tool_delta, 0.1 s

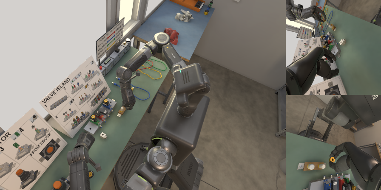R 60 949 620, -18 98 0, 60 11 -79, 13, tips 15 33 124, 24 60 125, 6 62 125, -10 42 56, -22 41 51. L -150 957 352, -39 91 17, -43 -2 -90, 29, tips 15 -25 125, 24 -69 125, 6 -69 125, -10 -40 66, -21 -39 59. Base. Camera 1065, 14 79 59, 99 -17 0

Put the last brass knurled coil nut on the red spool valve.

R464485492515485469488t501512496i499494498m499494498r500500500l501499500 L500500499500500500501t500500500i500500500m500501500r500500500l500500499 B500500500
